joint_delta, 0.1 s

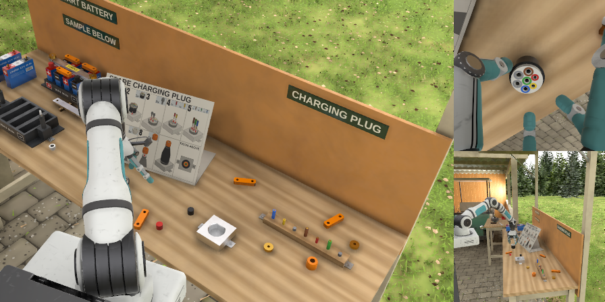R joints -30 60 73 0 46 -127, 620 328 84, 0 0 -100, -92 39 0, 75, tips 0 -46 147, 112 -37 130, 27 37 147, -27 37 147, -112 -37 130. Torso joints 831. Base. Camera -404 -348 1207, 73 22 -65, 33 -94 5

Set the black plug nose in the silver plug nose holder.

R499509486499507500501t500500500i501500500m500501500r500501500l499500500
